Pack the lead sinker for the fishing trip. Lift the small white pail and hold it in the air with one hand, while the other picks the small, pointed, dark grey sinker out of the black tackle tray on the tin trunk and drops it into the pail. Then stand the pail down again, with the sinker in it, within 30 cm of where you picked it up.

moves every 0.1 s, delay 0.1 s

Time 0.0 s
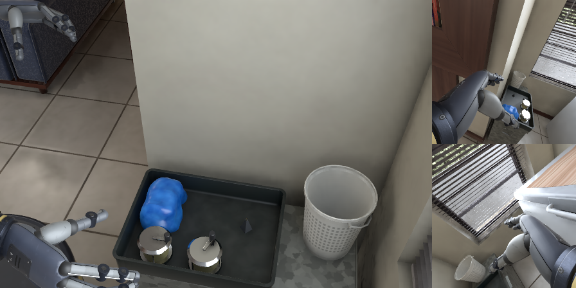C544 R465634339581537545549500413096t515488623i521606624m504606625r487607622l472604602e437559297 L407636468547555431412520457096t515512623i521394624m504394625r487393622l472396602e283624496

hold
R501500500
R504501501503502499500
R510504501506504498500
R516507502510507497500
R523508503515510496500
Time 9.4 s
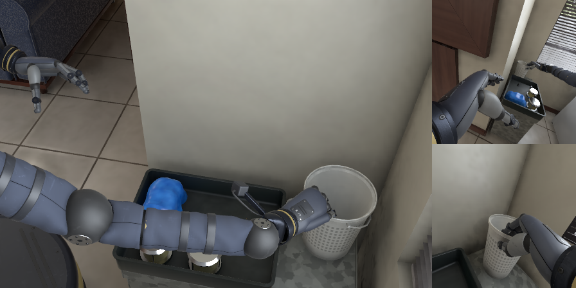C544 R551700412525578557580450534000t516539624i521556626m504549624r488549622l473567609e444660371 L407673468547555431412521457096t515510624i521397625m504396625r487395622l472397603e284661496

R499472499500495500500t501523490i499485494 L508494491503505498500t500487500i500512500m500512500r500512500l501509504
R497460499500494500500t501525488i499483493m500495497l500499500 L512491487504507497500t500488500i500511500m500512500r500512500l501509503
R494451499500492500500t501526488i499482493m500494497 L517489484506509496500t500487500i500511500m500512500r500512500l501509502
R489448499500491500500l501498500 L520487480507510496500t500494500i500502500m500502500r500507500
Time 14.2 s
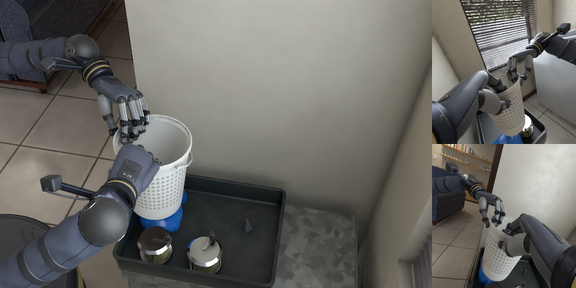C544 R456665405483579560539450577000t516540624i520556626m503549624r487549621l473562610e392681342 L451664425515578440422547542007t515466624i521444625m504443625r488447622l473435609e358664497

Rt495524488m501494497r500499500l500498499 Lt500501500i500501500m500504500
Lt500498500m500499500r500501500
Lt501487496i499506498m500501499l500501500
Lt502476491i499512495m500503497
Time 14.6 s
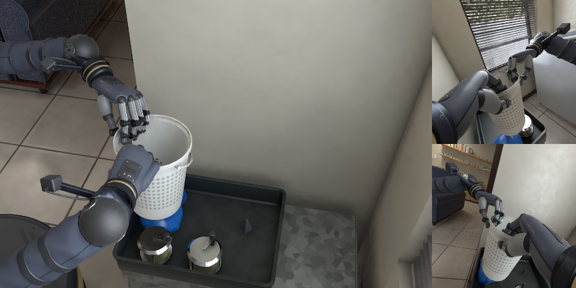C544 R456665405483578560539450577000t516540623i520556626m503549624r487549621l473562609e392681342 L451664425515578440422547542005t515465625i521443626m504447625r488449622l472435609e358664497

Lt503471487i499516493m500506497l500502500
Lt502476490i499514494
Lt502475488i499516493l501503499
hold
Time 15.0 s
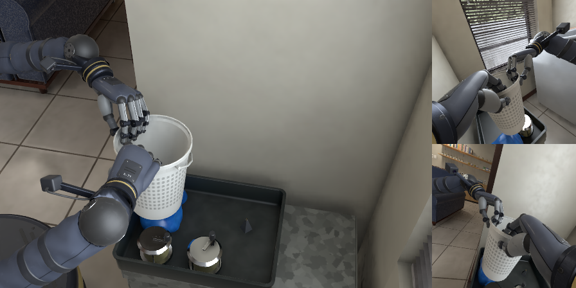C544 R457665405483578560540450577000t516540623i520556626m503549624r487549621l473562609e392681342 L451664425515578440422547542000t516460624i520444625m504449623r488449622l472436609e358664497

Lt502474488i500517493m501504498r500501500
Lt502475488l500501500
hold
hold
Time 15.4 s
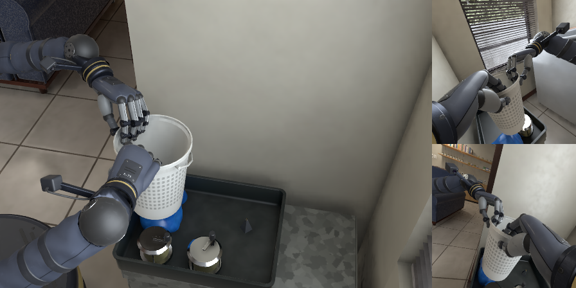C544 R457665405483579560540450577000t516540623i520556626m503549624r487549621l473562609e392681342 L451664425515578440422547542000t516460624i521444625m505449623r488450622l473436609e358664497

hold
Rt497512496i500491497m501497499l501500500
R499500500500500500500t500499500i500499500m500499500r500499500l500500501
Rt500498500i500502500m500501500r500502500l500502500
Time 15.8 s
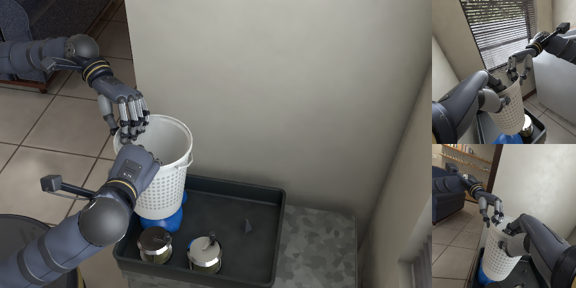C544 R457665405483578560540450577000t516539624i520556626m504549625r487549622l473562609e392681342 L451664425515578440422547542000t516460624i521444625m505450623r488450622l473436609e358664497

Rt500498500i500503500m499503500r500504500l500503500
Rt499497500i500504500m500505500r500503499
R500500500t499492500i500507500m500511500r500508500l500504500 Lt500478490i499515493r500502499l500502500
Rt499483500i500513499m500520500r498520501l500512501 Lt499483493i500513495m499502499
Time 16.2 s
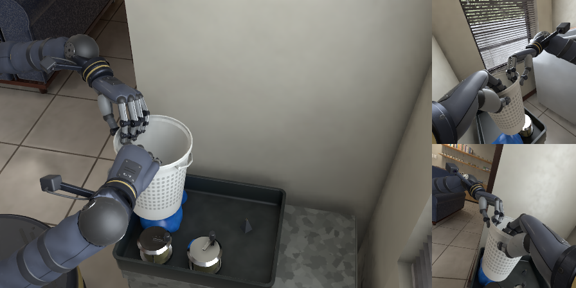C544 R456665405483579559540450577004t516537624i520560626m503552625r487551621l472565609e392681342 L451664425515578440422547542000t516460623i521444625m505449623r488450622l473436609e358664497

Rt499484500i500516499m500517500r500519501l499514501 Li500513495
Ri500511499m501513500r501512500l500514500 Lr501503498
Ri500505500m501507500r501509499l501506499 Lt499480492i499515494m500503499
Rl501500499
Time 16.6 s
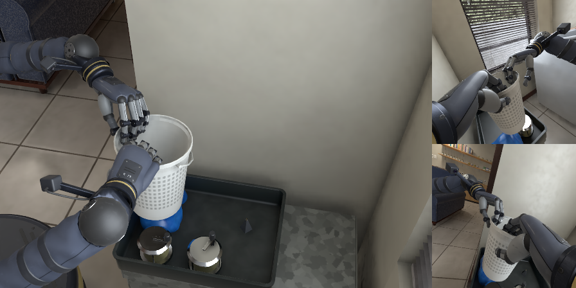C544 R456665405483578560540450577039t515520624i520576625m504572625r487570622l472580610e392681342 L451664425515578440422547542000t516461624i522444626m504450623r488451621l472437609e358664497

Rr500505500l501497500 Lt499478491r500502499l500501500
R500496500l500498500 Lt499476489i498516493m501503498
R499490500 Lm501504498
R501478499 Lt500474488i497517493l500502500
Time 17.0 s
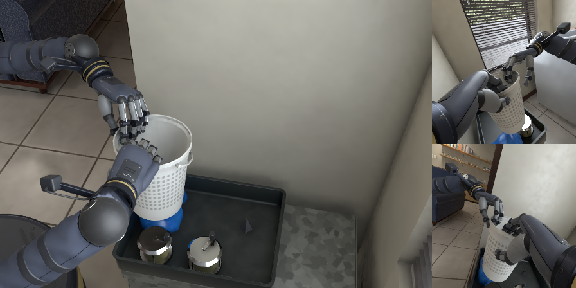C544 R456664405483578560540450577041t515519624i520576625m504575625r487576621l473578609e393681342 L451664425515578440422547542000t516461624i523444625m504450623r487451621l473437609e358664497

R503465498499501501500 Lt499474488r501503499
R516464496498504502500
R535476494496507504500 Li500519491m500505497l501502500
R549492493495510506500e541488500
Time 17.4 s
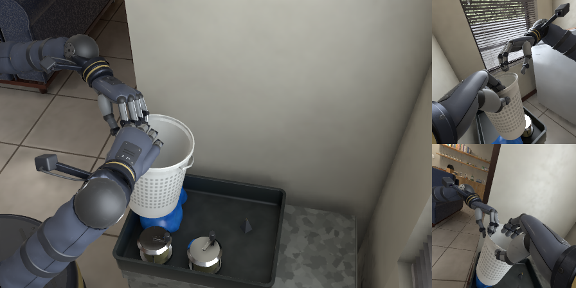C544 R461651404484579559543452577041t515519624i520576625m504575625r488576621l472578609e408677339 L451664425515578440422547542000t516460624i518443626m505450623r488452621l473439609e358664497

R554505495494511506500e535489503 L500500500
R552517499494512506500e526491504
R547527502494513506500e517495506
R540537506493513506500e509499509
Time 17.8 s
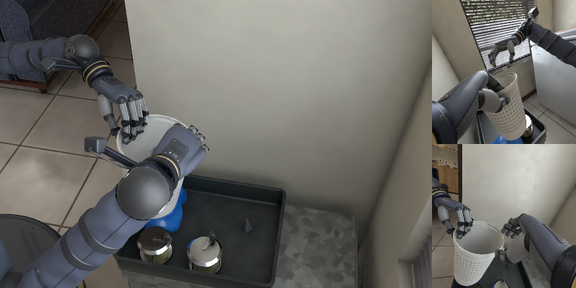C544 R484655403485583554560464572041t515519624i520576625m504575625r488576621l472578609e420673341 L451664425515578440422547542000t516459623i516444625m504450623r488452621l473440609e358664497

R534544510493512506500e504501512 Lt499477489i503520491l500501500
R530547513494511506500e501503514
R529548513494511505500e501503516 Li502519491r500501499
R528550513493512505500e503503518 Lt495474488i496513494l499501500
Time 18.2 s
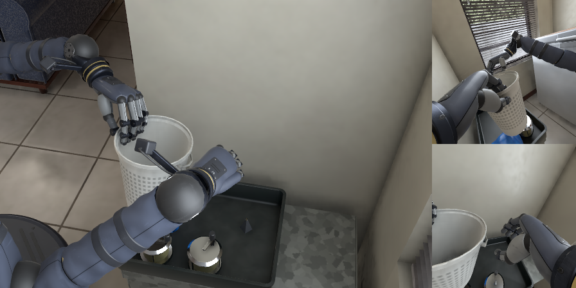C544 R497670406485586549572476564041t515519624i520576625m504575625r488576622l472578609e422673345 L451664425515578440422547542000t518461624i524445625m504450623r488451622l474440609e358664497

R527549513493512505500e505501519 Li495508496m500503498
R527549513494511505500e507500521
R528549514494511505500 Li497514494l500502500
R527548513494511505500 Lt494476488i498518492m501505497
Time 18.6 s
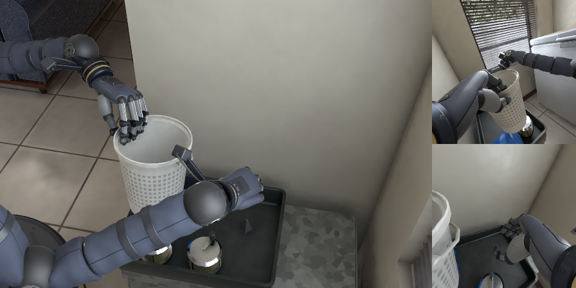C544 R511694411485589543585489552041t515519624i520576625m504575625r488576622l472578609e426673355 L451664425515578440422547542000t518460624i522443625m504450623r488451621l473440609e358664497

R524544512494510505500
R519536510495508504500
R513525508496506502500 Lt494475488i497516493m500505498l500502499
R506514505
